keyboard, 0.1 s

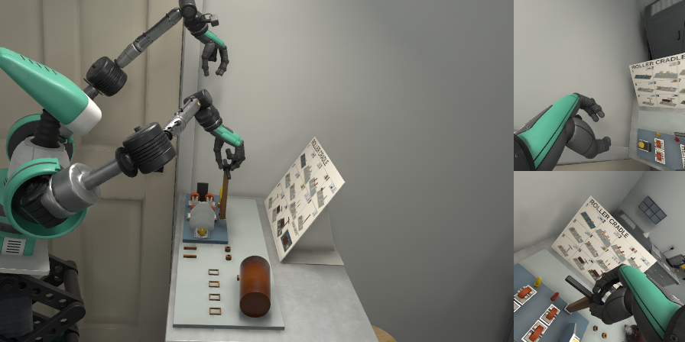R -32 559 1507, -1 100 1, 97 1 23, 17, tips 15 30 125, 24 62 126, 6 61 126, -10 40 66, -21 39 60. L -106 318 1696, 0 100 0, -71 0 -70, 37, tips 15 -21 124, 24 -73 125, 6 -73 125, -10 -40 66, -22 -39 59. Base. Camera 1648, 4 35 93, 99 -10 0

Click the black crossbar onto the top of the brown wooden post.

R> x15 thumb 0 5 -1
